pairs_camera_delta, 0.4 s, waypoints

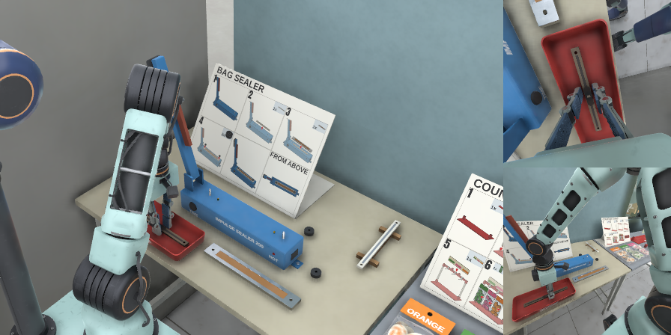R -236 147 1609, -1 79 62, -64 47 -61, 27. Base. Camera 1143, 1 -78 -62

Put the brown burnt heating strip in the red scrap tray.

position x=+1 y=-24 z=-20 rotation rx=+0.0 ry=-0.2 rz=-0.2 grip=+1 | base forward=+0 left=+0 turn_left=+0.0
